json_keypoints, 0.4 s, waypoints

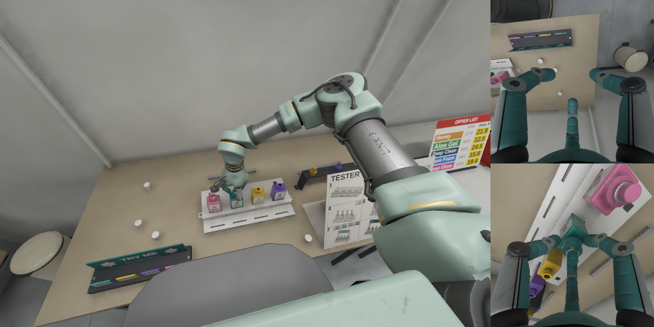R 469 -56 956, 0 0 -100, 100 9 0, 40, tips 0 -28 147, 24 14 147, -24 14 146. L 335 461 1223, -1 0 -100, -42 91 0, 58, tips 0 37 147, 32 -18 146, -33 -18 147. Base. Head -12 48. Camera 103 -14 1520, 66 -14 -74, -21 -98 0
{"right": {"points": [468.6, -56.5, 1075.5, 439.2, -59.0, 955.4, 498.7, -53.6, 955.6], "thumb": [0.0, -27.6, 146.7], "index": [24.4, 13.9, 146.5], "middle": [-24.3, 13.6, 146.2]}, "left": {"points": [335.9, 460.9, 1342.9, 318.5, 495.9, 1222.9, 351.5, 425.4, 1222.8], "thumb": [0.0, 37.1, 146.8], "index": [31.7, -18.1, 146.3], "middle": [-32.6, -17.8, 146.5]}, "base": [0.0, 0.0, 0.000], "head": [-0.208, 0.830]}

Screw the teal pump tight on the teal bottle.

{"right": {"points": [468.5, -56.4, 1075.6, 444.7, -58.3, 955.6, 493.0, -54.1, 955.7], "thumb": [0.0, -20.6, 146.7], "index": [19.1, 11.2, 146.5], "middle": [-19.3, 11.2, 146.2]}, "left": {"points": [335.8, 460.8, 1342.9, 318.3, 496.0, 1223.0, 351.5, 425.2, 1222.9], "thumb": [0.0, 37.5, 146.1], "index": [32.5, -17.4, 146.7], "middle": [-33.1, -17.9, 146.3]}, "base": [0.0, 0.1, 0.000]}
